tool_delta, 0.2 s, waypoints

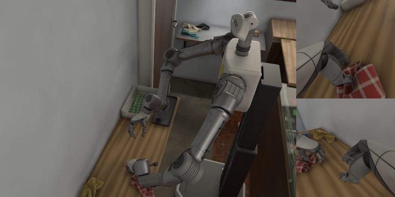R -46 1235 1065, 9 88 -46, -98 0 -19, 36, tips 14 25 134, 25 77 136, 7 77 136, -12 77 131. L -58 1354 875, 2 100 -3, 52 -3 -85, 38, tips 14 -24 134, 25 -78 135, 7 -78 135, -12 -78 131. Base. Camera 1371, 1 66 75, 100 -1 0

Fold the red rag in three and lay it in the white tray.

R500500500t500500500i500500500r500500500 L501502501501500500492t501496500i500504500m500504500r500505500 B500500500
